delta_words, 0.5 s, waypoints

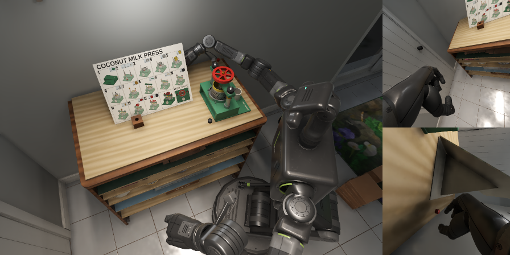R -68 907 1029, -69 64 34, -44 0 -90, 17, tips 15 24 124, 15 69 125, 6 43 74, -10 41 66, -21 39 59. L -10 723 123, 0 100 0, 91 -1 -40, 21, tips 17 -22 107, 17 -72 108, 6 -43 74, -10 -40 66, -22 -39 60. Base. Camera 977, 1 83 55, 100 -1 0

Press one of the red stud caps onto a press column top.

R left 59 down 16 near 15 tipleft 1 close 1t500499500i500499500m500500500r500500500l500500500 L down 1 tipaway 0 open 1t499499500i500500500m500500500r500500500l500500500 B500500500
